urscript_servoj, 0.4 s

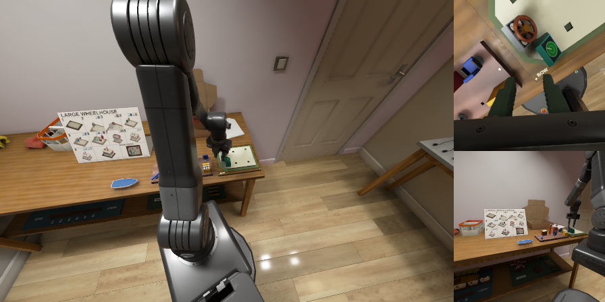R joints 32 31 111 0 38 21, 333 -251 113, 0 0 -100, -80 -60 0, 35. Torso joints 478. Base. Camera -102 -40 716, 57 -33 -76, -50 -87 0
servoj([0.5636, 0.5484, 1.9326, -0.0050, 0.6558, 0.3682])
rq_move(174)
set_torso([0.478])
set_base([0.000, 0.000, 0.0000])

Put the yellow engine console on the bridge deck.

servoj([0.4412, 0.5104, 1.9900, 0.0040, 0.6401, 1.0979])
rq_move(165)
